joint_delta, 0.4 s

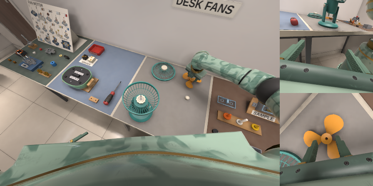R joints 56 44 -73 73 72 -85 -64, 533 -392 47, 18 -27 -95, -84 -55 0, 47. L joints -37 25 4 80 162 -87 63, 162 256 10, 54 -84 -7, -84 -54 -4, 110. Torso joints 405. Base. Camera 110 -4 624, 49 -3 -87, -6 -100 0

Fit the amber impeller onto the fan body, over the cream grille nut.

R484481497462475539482500 B500500500
